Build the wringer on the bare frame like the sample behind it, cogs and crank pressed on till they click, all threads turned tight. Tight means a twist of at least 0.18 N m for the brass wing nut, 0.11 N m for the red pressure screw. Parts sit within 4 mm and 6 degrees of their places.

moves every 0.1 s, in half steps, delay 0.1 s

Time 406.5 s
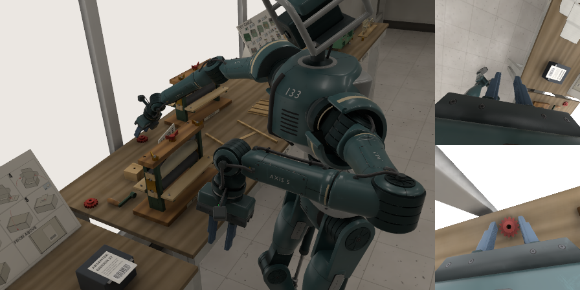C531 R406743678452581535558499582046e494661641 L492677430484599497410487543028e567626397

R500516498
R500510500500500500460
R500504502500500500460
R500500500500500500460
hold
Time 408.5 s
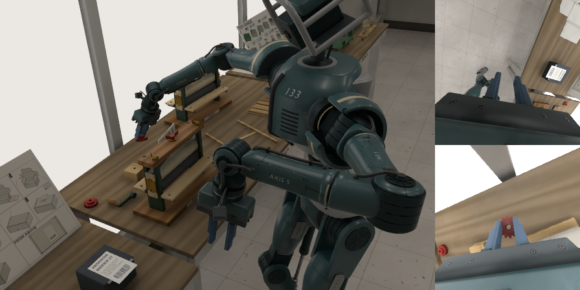C531 R412726642462592504558521579024e503649651 L492677430484599497410487543028e567626397

R522462380466498485500e492488498
R523460378466498485500e491494496
R522460380466498485500e489498494
R519462387468498485500
R516472411476498487500
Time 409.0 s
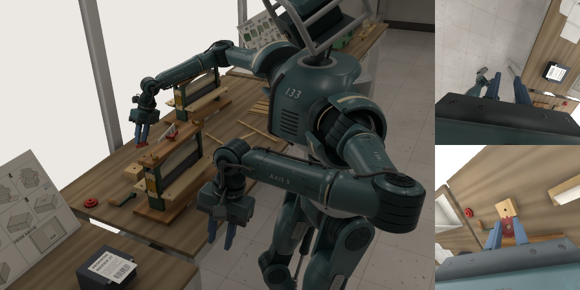C531 R418715610475594475561535571024e500647650 L492677430484599497410487543028e567626397

R512478439483498492500
R507488465491500496500
R504494482495500497500
hold
hold
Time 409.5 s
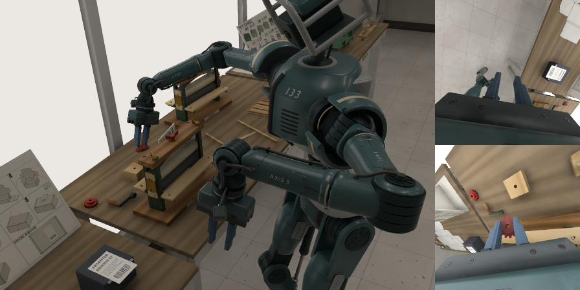C531 R420712600480592467562538568024e499647648 L492677430484599497410487543028e567626397

hold
B500500498
B501501491
B501503482
B502505473
B503506465
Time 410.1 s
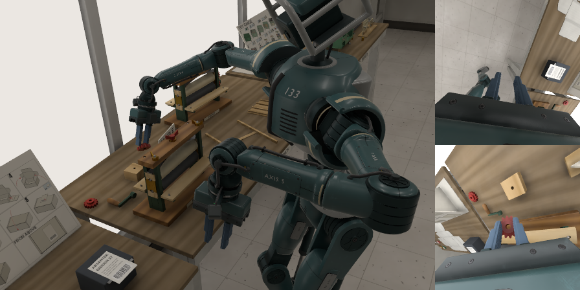C531 R423712605479592467565538566024e504647651 L488677432484599498412487546028e560626396

B503507456
R498500500 B504508448
B504509442
B505510436
B505511431
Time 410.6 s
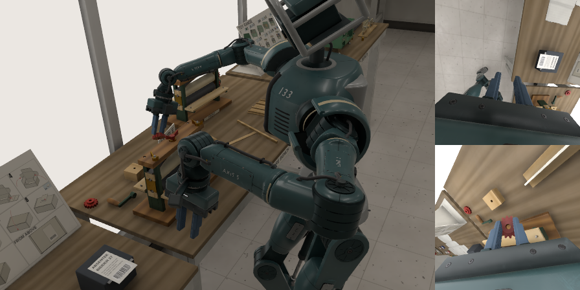C531 R438712626473592472576538553024e528647656 L469677444484599501422487562028e531626395

B506512426
B506512424
B506512420
B506512419
B507513420
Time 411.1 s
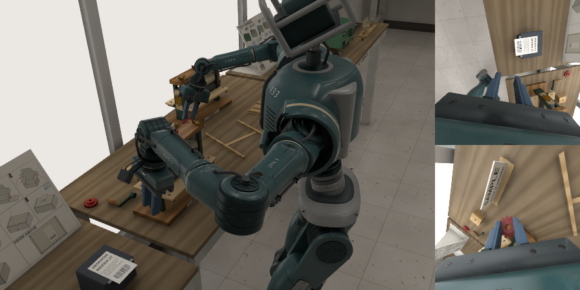C531 R469712653466592481588538529024e564647655 L446677469485599505443487581028e490626405

B507513421
B506512423
B506511425
B505511431
B505510435
